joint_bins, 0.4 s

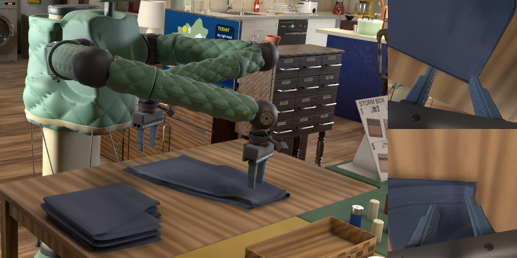R joints 101 38 -112 86 100 -76 44, 891 -230 76, 0 0 -100, 3 -100 0, 42. L joints 96 4 -98 118 -89 80 -65, 459 -223 87, 0 1 -100, 2 -100 -1, 53. Torso joints 573. Base. Camera 1677 -1735 694, -54 80 -27, 81 58 7

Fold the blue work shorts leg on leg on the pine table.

128 119 129 124 129 128 73 82 132 148 129 132 133 129 169 132 128 128 128 128
